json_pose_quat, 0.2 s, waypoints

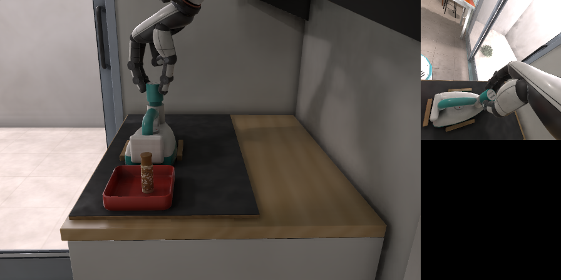R 707 -43 965, 0 0 -100, -4 100 0, 31, tips 22 41 176, 34 92 178, 9 95 178, -14 61 80, -31 59 72. Base. Camera 84 -648 1157, 76 54 -36, 58 -81 1
{"arm": {"position": [0.707, -0.043, 0.965], "rotation": [0.001, -0.021, 1.000, 0.002], "gripper": 0.031, "thumb": [0.022, 0.041, 0.176], "index": [0.034, 0.092, 0.178], "middle": [0.009, 0.095, 0.178], "ring": [-0.014, 0.061, 0.080], "little": [-0.031, 0.059, 0.072]}, "base": [0.000, 0.000, 0.000]}

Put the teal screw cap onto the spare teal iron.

{"arm": {"position": [0.707, -0.044, 0.959], "rotation": [0.001, -0.015, 1.000, 0.000], "gripper": 0.016, "thumb": [0.024, 0.062, 0.170], "index": [0.032, 0.081, 0.175], "middle": [0.008, 0.082, 0.174], "ring": [-0.015, 0.061, 0.080], "little": [-0.030, 0.059, 0.073]}, "base": [0.000, 0.000, -0.001]}
